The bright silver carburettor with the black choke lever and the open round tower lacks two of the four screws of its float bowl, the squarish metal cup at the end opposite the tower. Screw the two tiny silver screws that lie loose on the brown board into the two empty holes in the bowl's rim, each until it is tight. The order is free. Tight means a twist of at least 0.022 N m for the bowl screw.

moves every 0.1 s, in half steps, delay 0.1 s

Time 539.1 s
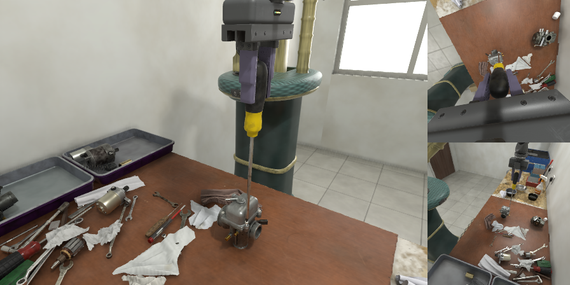C524 R515526347498600501429499429033e518453424

R502500499499572503500
R503500501499574503500
R496500500500574500500
R495500498500574500500
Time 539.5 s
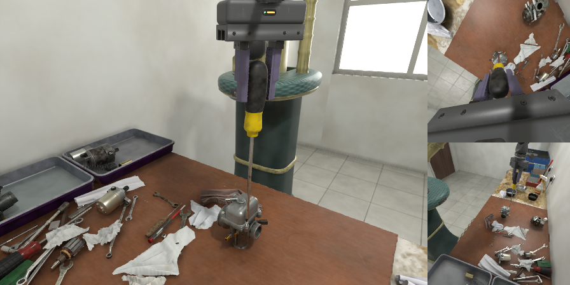C524 R515526347497600501402498479033e521453423

R497500504498574501500
R501502502499574503500
R501500502499574503500
R496500500500572500500
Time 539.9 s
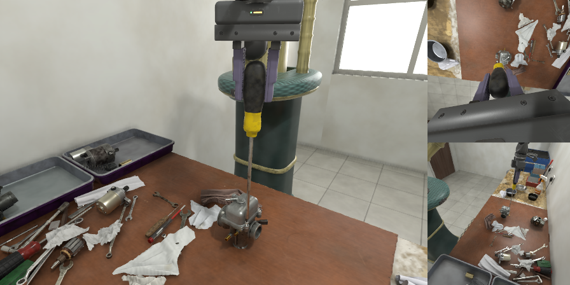C524 R514526347498600501406497534033e524453423

R496500500500572500500
R502500504499574503500
R502500504499574503500
R496500502500572500500
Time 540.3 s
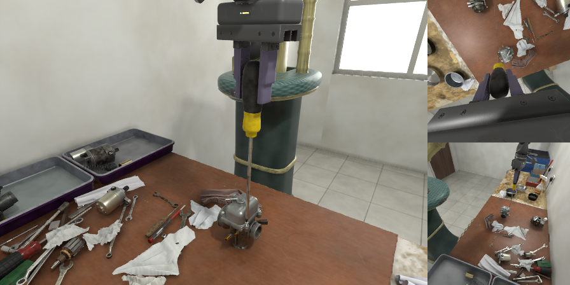C524 R514526347498600502439497579033e527453422

R496500502500574500500
R504500503499574503500
R503500505499574503500
R496500502500574500500
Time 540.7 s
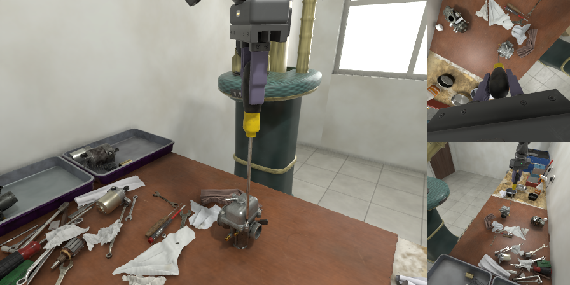C524 R513526347498600502490498600033e530453422

R498500501500574500500
R502500499501574502500
R504500505499574503500
R501500506498574501500
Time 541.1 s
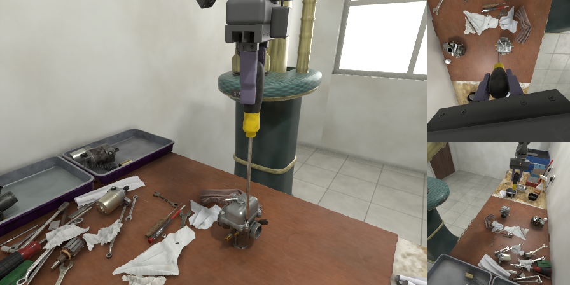C524 R513526347498600502546499589033e534454421

R499500503500574500500
R499500503500574500500
R504500500501574502500
R502502499501572502500
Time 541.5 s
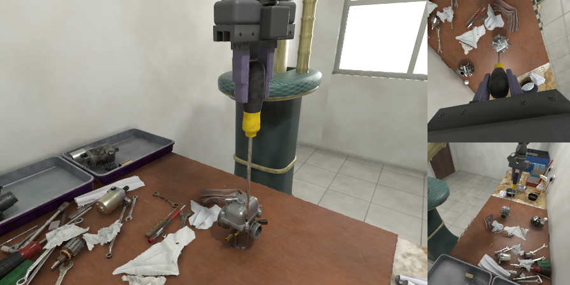C524 R513526348499600501586500551033e537454422

R506500504499566503500
R504500505498556501500
R496500500501534497500
R490500498
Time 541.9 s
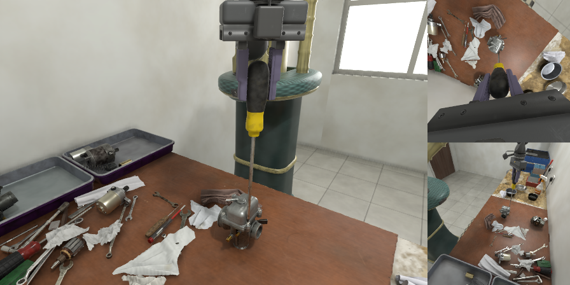C524 R515526348497600501600502508033e541455421

hold
hold
R506494504500478504500
R501490502501452502500
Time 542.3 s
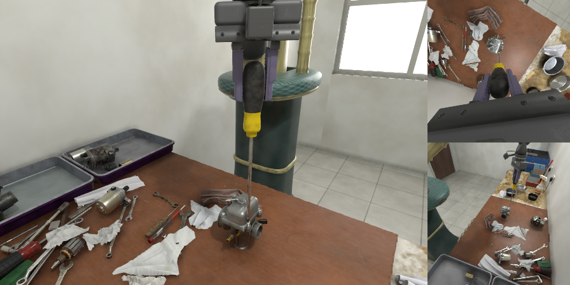C524 R514526348500600501600500498033e539455420

R502490499503424501500
R500496500502404499500
R501498502502394499500
R500498500502394499500
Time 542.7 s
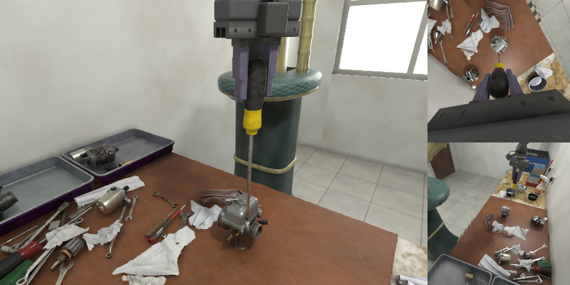C524 R514525348498600502587501549033e537454422

R501498493504394498500
R502498495504392498500
R504498500502394499500
R501498502501394497500
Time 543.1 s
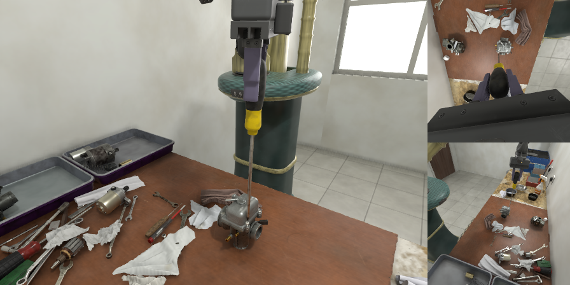C524 R514525347498600503523498597033e532454422

R498498501501394497500
R502500499502394499500
R503498501502394499500
R501498497504392498500
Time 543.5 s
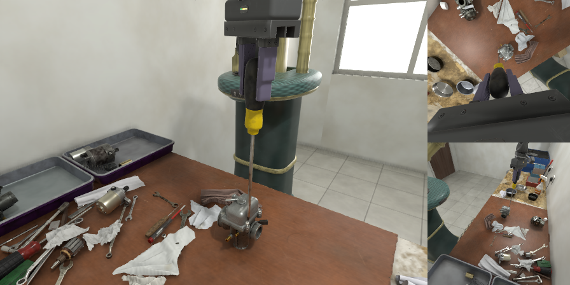C524 R514525347498600502446497584033e528452423

R500498496504392498500
R502500499502394499500
R504500503502394499500
R504498503502392499500
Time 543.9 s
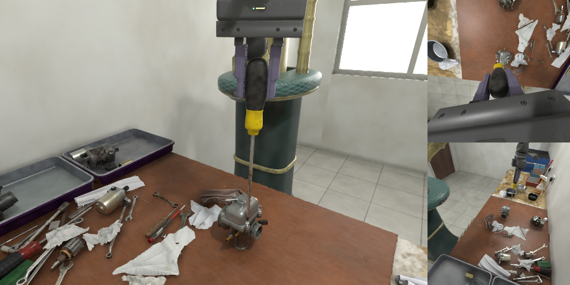C524 R515525346498600502402497518033e523453423

R503498501502392499500
R503498501502394499500
R504498503502394499500
R500500504502394499500
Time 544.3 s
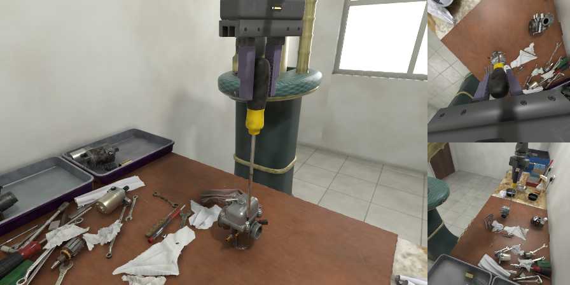C524 R515525347497600501420499440033e519453424

R501500502504392498500
R505496506502392499500
R501498502502394499500
R494498501502396499500
